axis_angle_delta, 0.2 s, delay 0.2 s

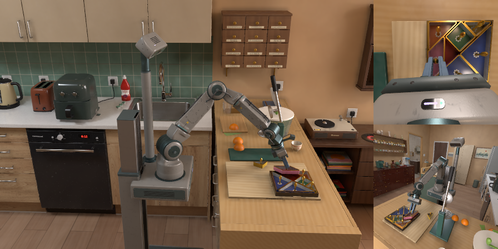R 683 78 95, 44 5 -90, 13 -99 1, 13. Base. Camera 319 -1724 1108, -9 91 -40, 100 9 -1

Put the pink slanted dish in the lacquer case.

position: -0.1 0.1 -0.3; rotation: 0.35 0.94 -0.04 0.5; gripper: 0.0
base: 0.0 0.0 0.0
